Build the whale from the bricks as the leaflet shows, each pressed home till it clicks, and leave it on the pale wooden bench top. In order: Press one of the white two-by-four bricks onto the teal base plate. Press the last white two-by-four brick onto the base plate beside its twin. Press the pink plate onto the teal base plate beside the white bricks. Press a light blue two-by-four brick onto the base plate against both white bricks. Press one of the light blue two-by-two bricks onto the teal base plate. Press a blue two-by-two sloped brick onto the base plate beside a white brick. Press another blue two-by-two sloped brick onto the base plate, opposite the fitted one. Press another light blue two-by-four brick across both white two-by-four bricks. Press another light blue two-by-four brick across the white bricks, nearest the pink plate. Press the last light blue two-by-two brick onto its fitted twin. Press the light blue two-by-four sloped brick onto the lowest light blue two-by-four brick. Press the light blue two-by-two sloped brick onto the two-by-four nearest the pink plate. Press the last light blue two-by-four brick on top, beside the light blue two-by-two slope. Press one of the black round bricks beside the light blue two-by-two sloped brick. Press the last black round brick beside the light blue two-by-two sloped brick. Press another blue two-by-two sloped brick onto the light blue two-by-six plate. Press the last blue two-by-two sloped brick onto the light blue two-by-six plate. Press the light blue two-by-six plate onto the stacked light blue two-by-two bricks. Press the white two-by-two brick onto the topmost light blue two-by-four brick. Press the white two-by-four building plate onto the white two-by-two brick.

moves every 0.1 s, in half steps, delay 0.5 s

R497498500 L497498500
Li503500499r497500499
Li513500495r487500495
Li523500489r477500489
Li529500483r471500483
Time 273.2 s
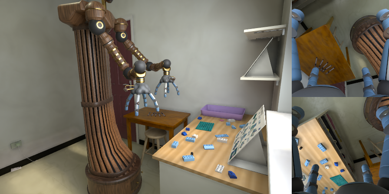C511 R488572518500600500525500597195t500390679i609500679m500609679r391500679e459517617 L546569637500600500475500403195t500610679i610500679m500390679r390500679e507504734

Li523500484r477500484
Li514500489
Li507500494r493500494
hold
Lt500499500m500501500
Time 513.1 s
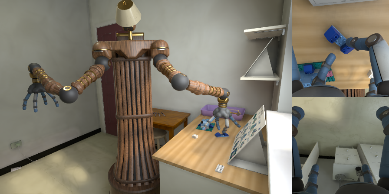C511 R298569549500600500526500404195t500390679i609500679m500609679r391500679e378539499 L639627545500600500511500401043t500531679i644500659m500469679r355500658e550527502

L500500503
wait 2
Lt500504502m500496502
Lt500523507m500477506
Lt500548507m500450506
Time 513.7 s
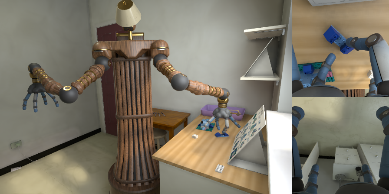C511 R298569549500600500526500404195t500390679i609500679m500609679r391500679e378539499 L639627545500600500511500401043t500531679i644500660m500469679r354500657e549527502

Lt500561502m500435501
Lt500550496m500443494
Lt500533493
Lt500518494
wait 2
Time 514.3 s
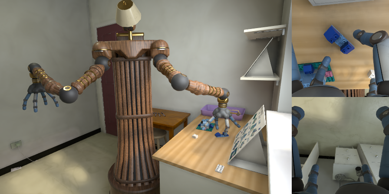C511 R298569549500600500526500404195t500390679i609500679m500609679r391500679e378539499 L639627545500600500511500401153t500586686i644500660m500414686r354500657e549527502

hold
Lt500498500
Lt500489501i502500498m500505500
Lt500486500m500511500
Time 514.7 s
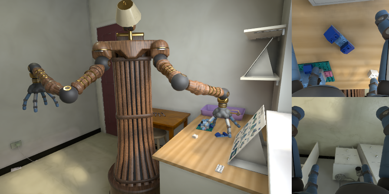C511 R298569549500600500526500404195t500390679i609500679m500609679r391500679e378539499 L639627545500600500511500401195t500611679i644500660m500391679r354500657e549527502

Lt500488500m500511500
Lt500492500m500511500
Lt500495500m500511500
Lt500496500m500511500
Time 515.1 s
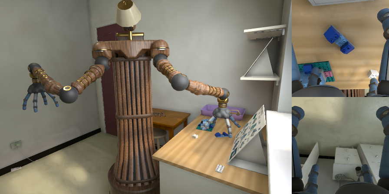C511 R298569549500600500526500404195t500390679i609500679m500609679r391500679e378539499 L639627545500600500511500401195t500608679i644500660m500392679r354500657e549527502

Lt500495500m500511500
Lt500493500m500511500
Lt500492500m500511500
Lt500492500m500511500
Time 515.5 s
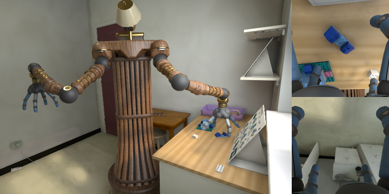C511 R298569549500600500526500404195t500390679i609500679m500609679r391500679e378539499 L639627545500600500511500401165t500593679i643500661m500409679r354500657e549527502

Lt500492500m500511500
Lt500492500m500511500
Lt500492500m500512500
Lt500492500m500512500
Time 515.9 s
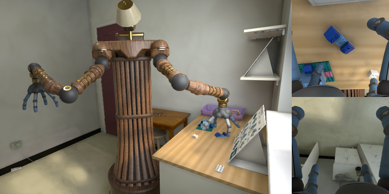C511 R298569549500600500526500404195t500390679i609500679m500609679r391500679e378539499 L639627545500600500511500401147t500586679i643500661m500420679r354500657e549527502

Lt500492500m500512500
Lt500490500m500512500
Lt500489500m500513500
Lt500488500m500513496
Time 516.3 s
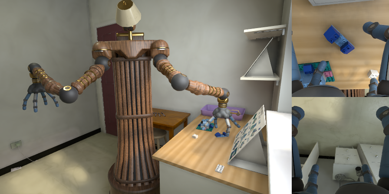C511 R298569549500600500526500404195t500390679i609500679m500609679r391500679e378539499 L639627545500600500511500401124t500576679i643500661m500433679r354500657e549527502

Lt500488500m500513491
Lt500487500m500511488
Lt500487498m500512488
Lt500487492m500504493
